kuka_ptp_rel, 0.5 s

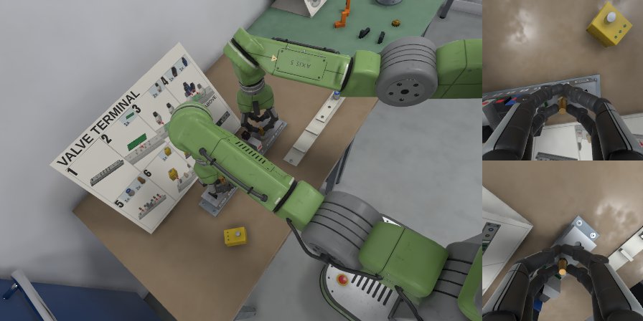R joints -22 16 53 34 134 128 -66, 566 -1 63, 0 0 -100, -74 -67 0, 0, tips 18 -7 146, 18 5 147, -18 13 146, -18 -14 146. L joints 0 -4 65 48 127 139 26, 535 199 64, 0 -1 -100, 19 98 -1, 0, tips 19 6 146, 18 -5 146, -18 -13 146, -18 13 146. Torso joints 739. Base. Camera 228 330 699, 42 -28 -86, -77 -61 -18

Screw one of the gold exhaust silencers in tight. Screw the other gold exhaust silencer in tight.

R: PTP_REL {A1 -0.51, A2 -2.85, A3 -5.37, A4 12.99, A5 -5.60, A6 8.23, A7 57.33}
L: PTP_REL {A1 1.34, A2 1.49, A3 6.17, A4 -11.69, A5 4.83, A6 -7.40, A7 -58.65}
L: SET_thumb({thumb_x 0.0, thumb_y 9.8, thumb_z 4.3})
L: SET_index({index_x 0.0, index_y -14.6, index_z 6.9})
L: SET_middle({middle_x 0.0, middle_y -13.8, middle_z 7.2})
L: SET_ring({ring_x 0.0, ring_y 13.0, ring_z 7.1})
